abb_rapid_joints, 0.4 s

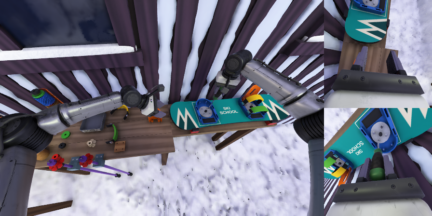R joints 88 48 -82 78 87 -96 53, 609 -361 233, 0 0 -100, 40 92 0, 29. L joints 87 27 -95 95 109 -44 -32, 536 -35 207, 0 -71 -71, -100 0 0, 50. Torso joints 303. Base. Head -6 55. Camera 231 -8 662, 57 -6 -82, -11 -99 0
T_ROB_R: MoveAbsJ [87.8,48.4,-82.3,78.1,87.3,-95.7,52.8], vmax, fine, tool0;
T_ROB_R: g_MoveTo 28.7;
T_ROB_L: MoveAbsJ [87.4,27.0,-94.6,95.1,109.1,-43.7,-31.7], vmax, fine, tool0;
T_ROB_L: g_MoveTo 50.2;
Set_torso [303.2];
Set_base [0.0,0.0,0.0];
Set_head [-6.1,55.0];

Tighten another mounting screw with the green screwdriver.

T_ROB_R: MoveAbsJ [87.1,49.7,-81.3,80.6,87.1,-95.9,1.6], vmax, fine, tool0;
T_ROB_R: g_MoveTo 0.4;
